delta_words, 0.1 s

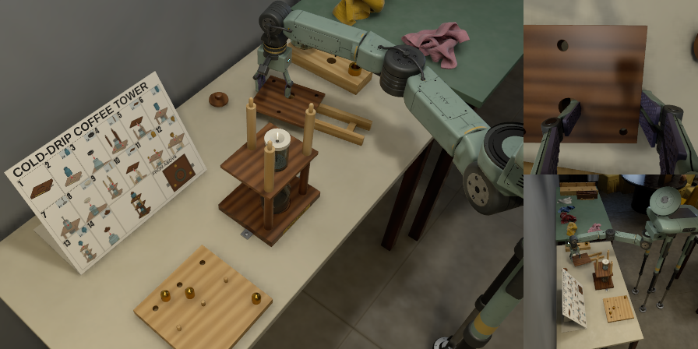R 39 1110 1205, 0 100 0, -89 0 45, 75. Base. Camera 1156, 0 78 62, 100 0 0

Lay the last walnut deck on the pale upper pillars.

R up 5 tipaway 0 close 13 B500500500
